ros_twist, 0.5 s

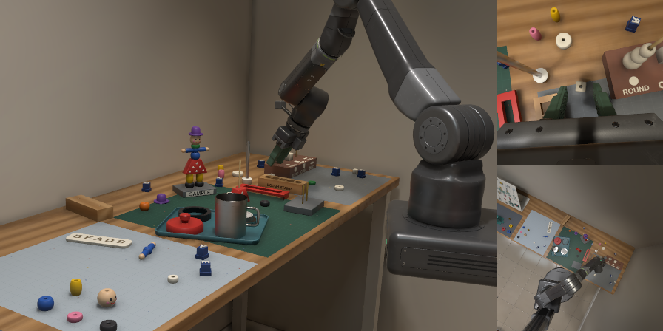R 496 -478 66, 46 -22 -86, -43 -90 0, 39. Base. Camera 222 1256 458, 20 -95 -23, -98 -21 4

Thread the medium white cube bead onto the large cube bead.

twist: {linear: {x: 0.019, y: -0.009, z: -0.062}, angular: {x: 0.00, y: -0.01, z: 0.06}}
gripper: {position: 0.039}
cmd_vel: {linear: {x: 0.000, y: 0.000}, angular: {z: 0.000}}
